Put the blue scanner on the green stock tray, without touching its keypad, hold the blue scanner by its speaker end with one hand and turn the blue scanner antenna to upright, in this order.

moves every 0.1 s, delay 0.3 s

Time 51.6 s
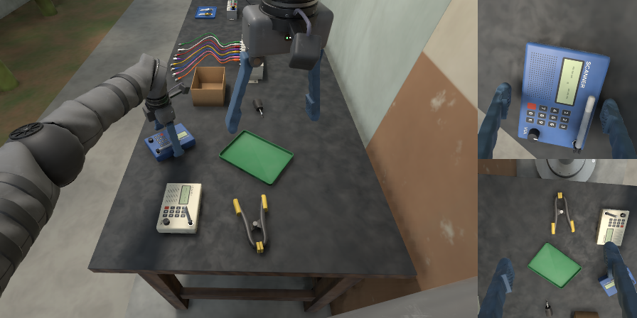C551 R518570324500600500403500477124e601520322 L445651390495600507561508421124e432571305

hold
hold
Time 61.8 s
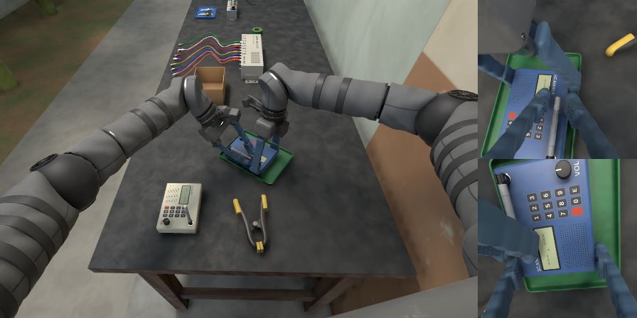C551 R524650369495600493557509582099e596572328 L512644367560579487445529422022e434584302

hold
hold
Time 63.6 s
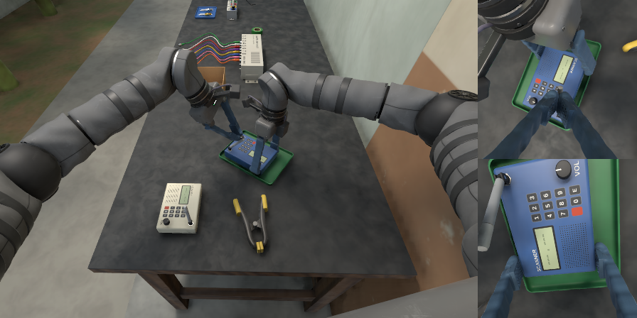C551 R524650369495600493557509581099e596572328 L502628374548587510464529411000e421578301

hold
hold
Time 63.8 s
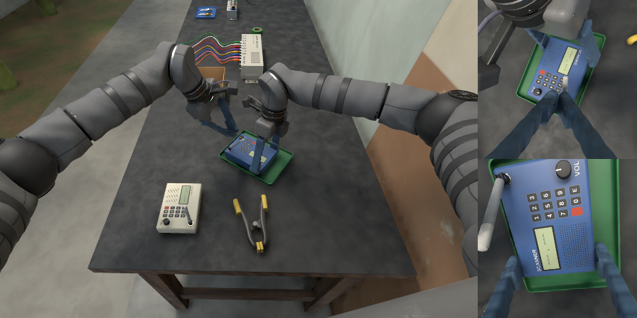C551 R524650369495600493557509582099e596572328 L499627376544589512466529411000e420575302

hold
L500500500500500500524
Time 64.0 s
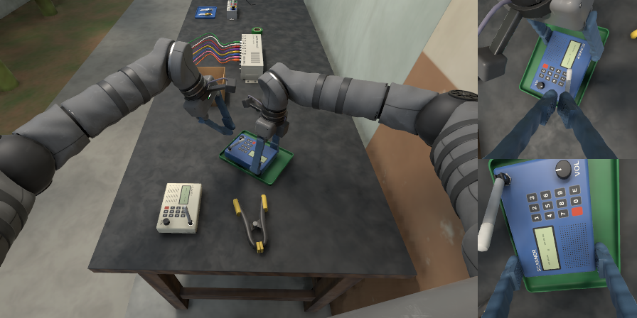C551 R524650369495600493557509582099e596572328 L497626377543589513466529411002e420574302

hold
hold
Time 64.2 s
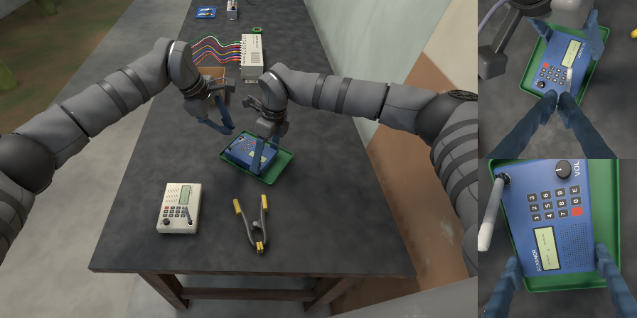C551 R524650369495600493557509582099e596572328 L497626378543590513466529411002e420574302

hold
L503501499499499499500
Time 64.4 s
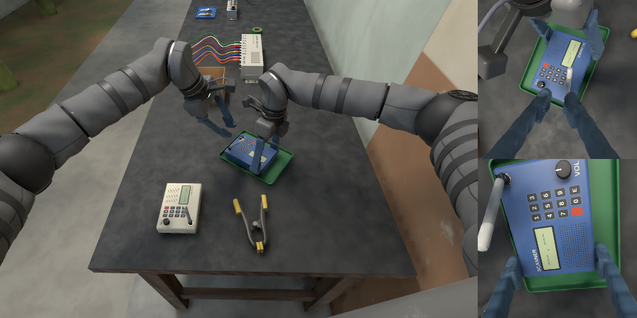C551 R524650369495600493557509582099e596572328 L497626378543590513466529411018e420574302

L510503495497496497500
L517506490495493495500
L521509487494492495500
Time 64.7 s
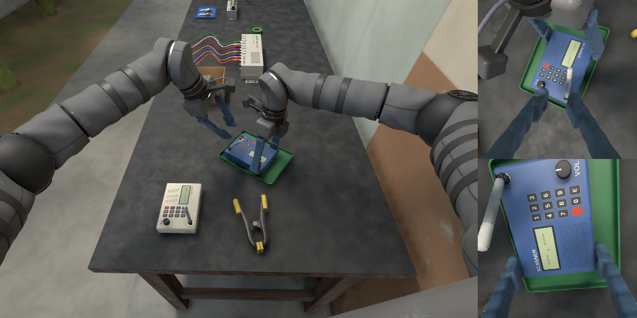C551 R524650369495600493557509582099e596572328 L497626378543590513466529411026e420574302

L521510488495493496500
L518511490497496497500
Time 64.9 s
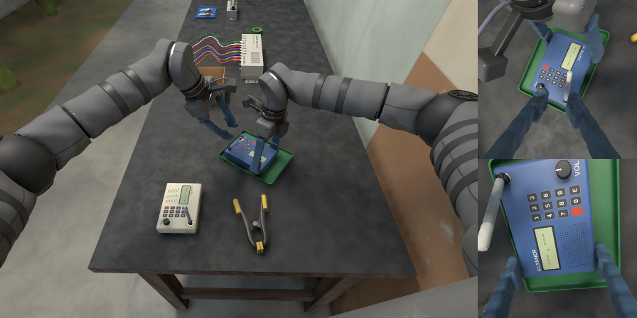C551 R524650369495600493557509582099e596572328 L499627377544589512469528409026e420574302

L513510492
L507506496
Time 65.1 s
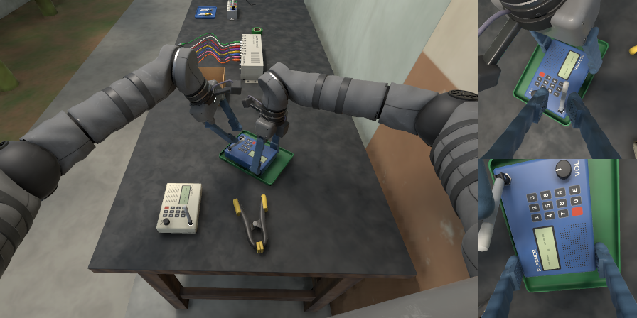C551 R524650369495600493557509582099e596572328 L502628375546588511474525407026e421577301

hold
hold
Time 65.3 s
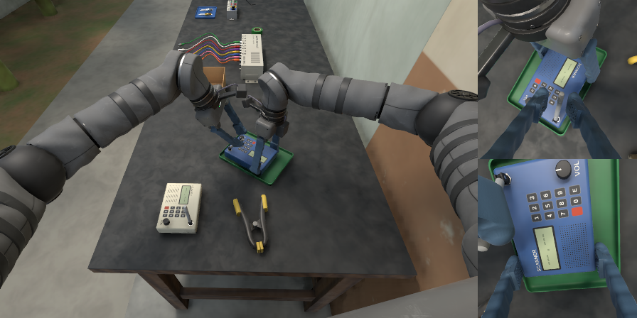C551 R524650369495600493557509582099e596572328 L505630373547588511477524406026e422579301

L500500500500500500480
hold
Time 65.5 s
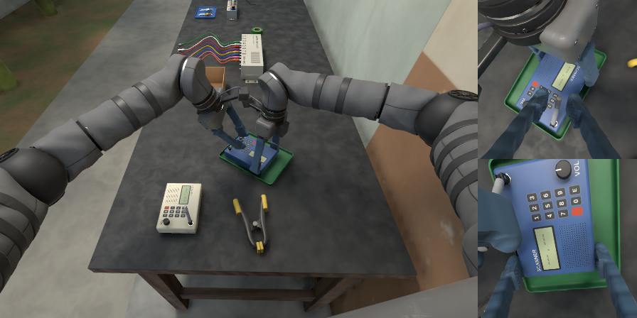C551 R524650369495600493557509582099e596572328 L507631372548587511477524406026e423580301

hold
hold
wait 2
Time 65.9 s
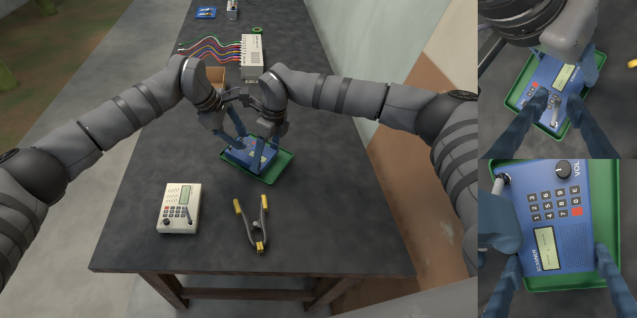C551 R524650369495600493557509582099e596572328 L507631372548587511477524406026e423580301

L500500500
hold
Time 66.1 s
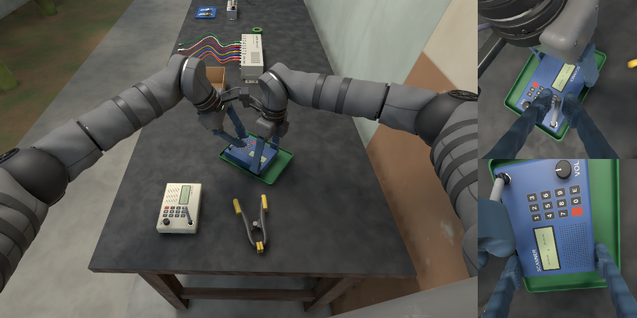C551 R524650369495600493557509582099e596572328 L507631372548587511477524406015e423580301

L500500500500500500497
hold
hold
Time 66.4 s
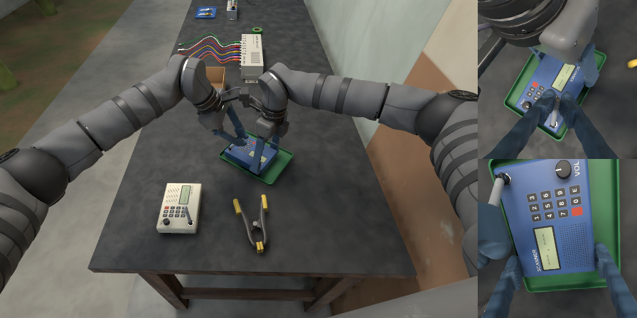C551 R524650369495600493557509582099e596572328 L507631372548587511477524406007e423580301

L496497502499500501500
L492494505498500503500
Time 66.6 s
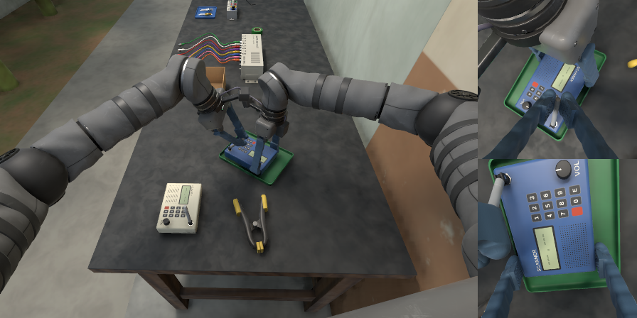C551 R524650369495600493557509582099e596572328 L507631372548587511477524406006e423580301

L487492507497500504500
L485492509497500504500
L484493510496500504500
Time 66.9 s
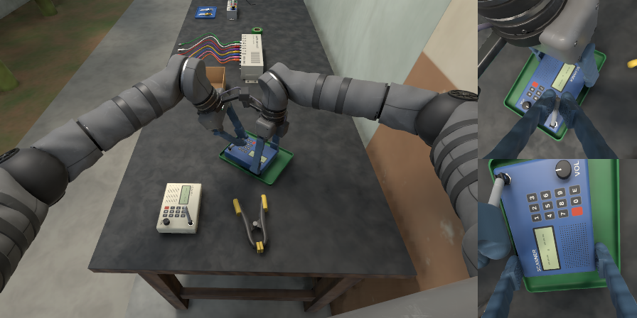C551 R524650369495600493557509582099e596572328 L507631372548587510477524406006e423580301

L484495510496500505500
L486497509497500505500
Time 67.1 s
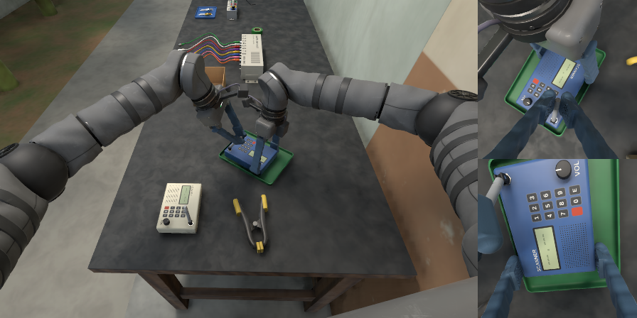C551 R524650369495600493558509581099e596572328 L505630373546589509477521405006e423577302

L488499508498500504500
L492500505
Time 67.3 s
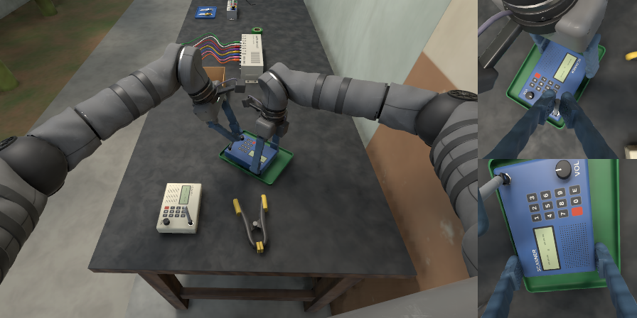C551 R524650369495600493558509581099e596572328 L502629374544590506476518405006e424575303

hold
hold
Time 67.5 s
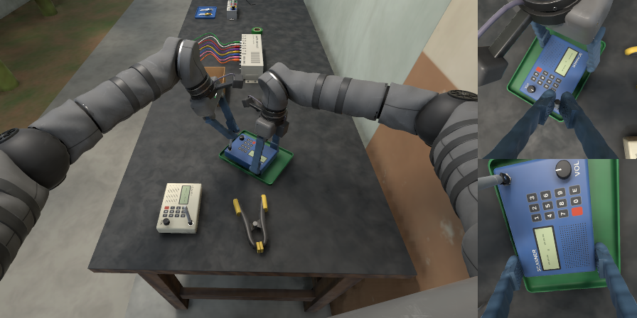C551 R524650369495600493558509581099e596572328 L500628376541591504476515404006e426572304

hold
L497501502
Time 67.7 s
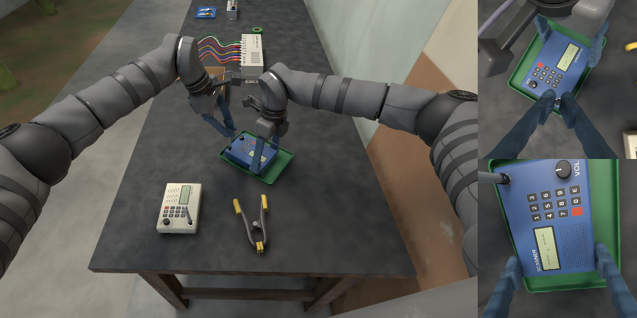C551 R524650369495600493558509581099e596572328 L498628377540592503476514404006e427570305

L496501503
hold
hold
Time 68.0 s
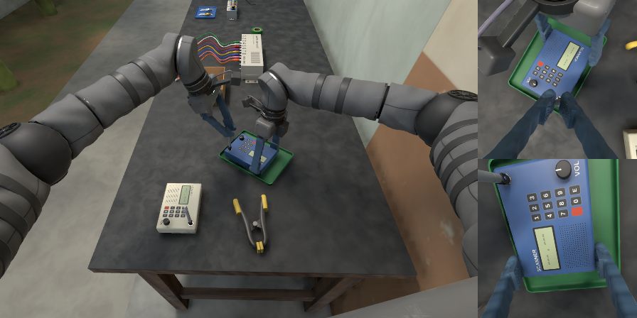C551 R524650369495600493558509581099e596572328 L498628377540592503475514404006e427570305

hold
R500500499500499500525 L498501501501500500539
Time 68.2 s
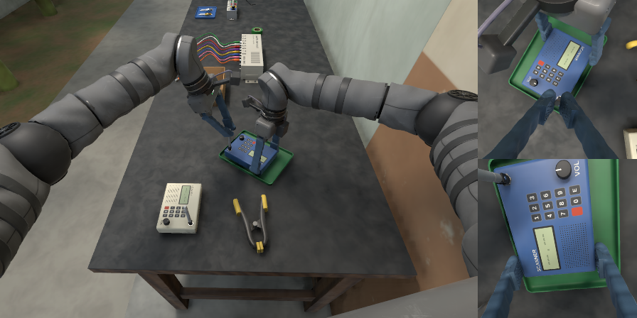C551 R524650369495600493558509581099e595572328 L497628377540592503476514404006e427570305

hold
hold
hold
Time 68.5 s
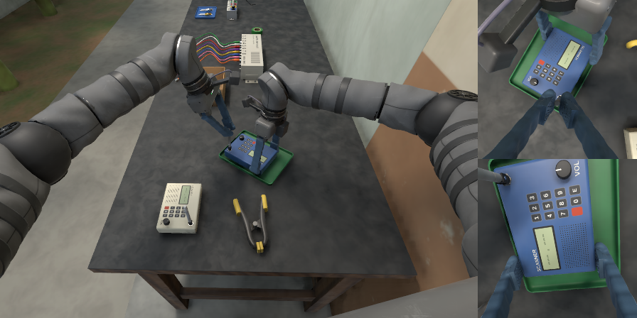C551 R524650369495600493558509581099e595572328 L497628378540592503475514404006e427570305

hold
hold
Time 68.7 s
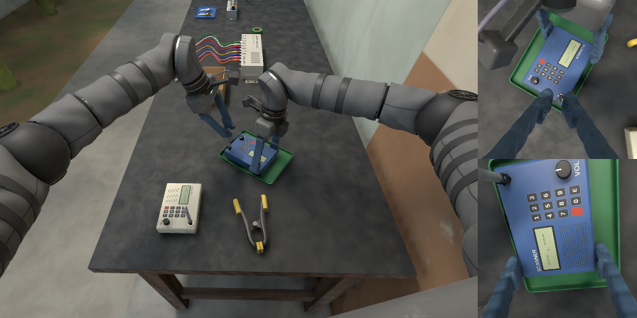C551 R524650369495600493557509581103e595572328 L496628378540592503476514404025e427570305

R500495501 L499496500
R501487501 L496488499
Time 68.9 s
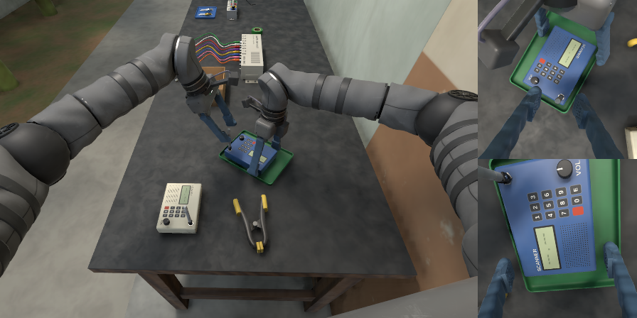C551 R524650369495600493557509582124e596572328 L496628378540592504476514404046e427570305

R501476501 L492478499500500500511
R501466502 L488468499
R499459506 L487462499499500500540
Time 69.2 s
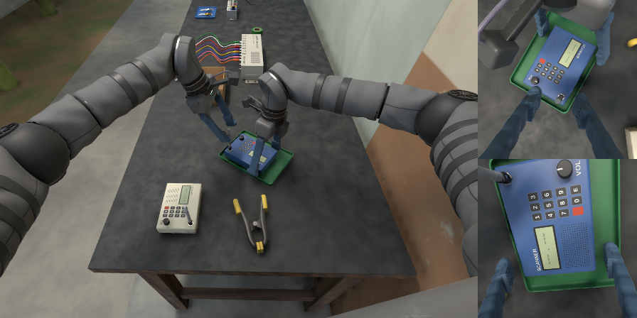C551 R524649369495600493557509582124e596571328 L496628378540592504476514404046e427570304

R497455514 L488458499500500500540
R494455522 L491461499499501500540
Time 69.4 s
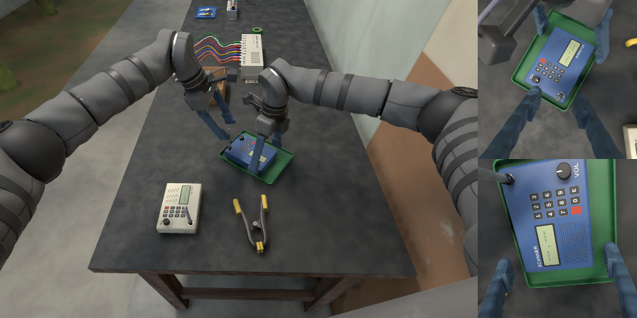C551 R524647369495600493557509582124e596570328 L496626378540592504476515404046e425569304

R493458528 L493468499500500500540
R493464527 L496479500500500500530e500490501
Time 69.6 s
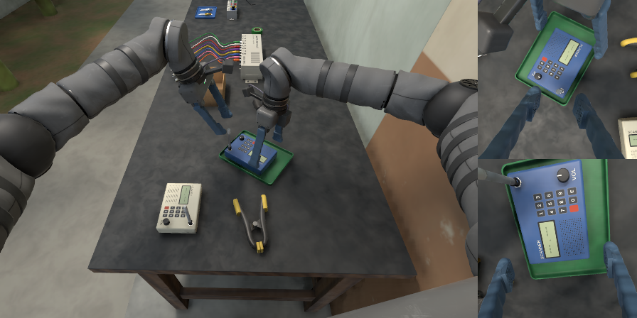C551 R524639370495600493557508582124e597566328 L493618378540592504476515404055e423565305

R494473522
R496482514 L500496500
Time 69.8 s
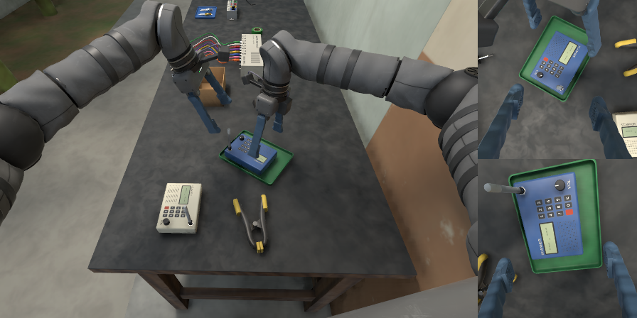C551 R523631373495600493557508582124e595561330 L491611377540592504476514404095e421561305

hold
hold
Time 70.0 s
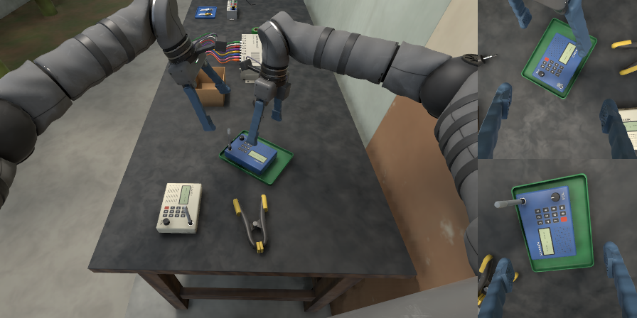C551 R522626377495600493557509582124e591557331 L490607377540592504475514404122e420558305

hold
hold
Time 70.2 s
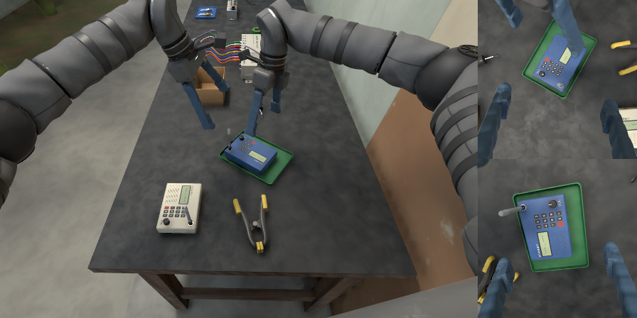C551 R521620381495600493557509582124e588555332 L490606377540592504476514404124e421558305

hold
hold
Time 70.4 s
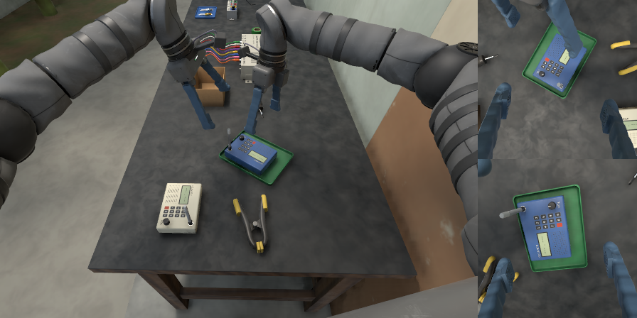C551 R521620382495600493557509582124e588554333 L490605377540592504476514404124e421558305

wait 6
R500500501
hold
hold
hold
hold
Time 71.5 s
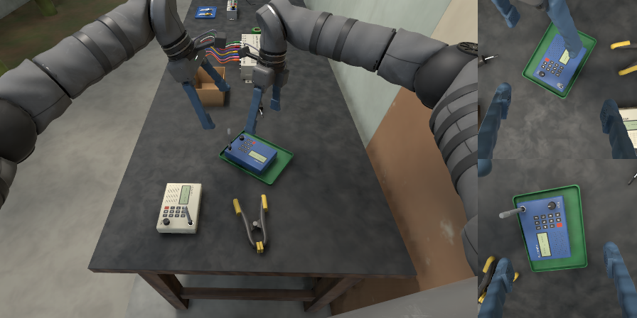C551 R521620382495600493557509582124e588554333 L490605377540592504475514404124e421558305

hold
hold
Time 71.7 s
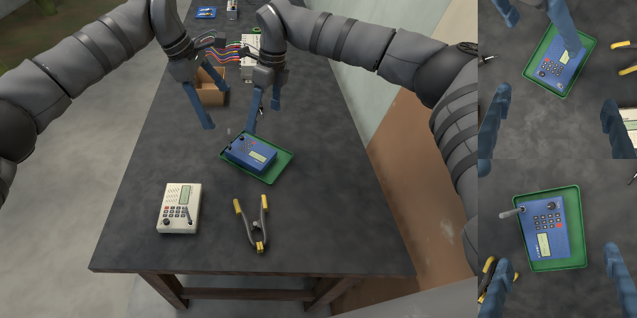C551 R521620382495600493557509582124e588554333 L490605377540592504475514404124e421558305

done
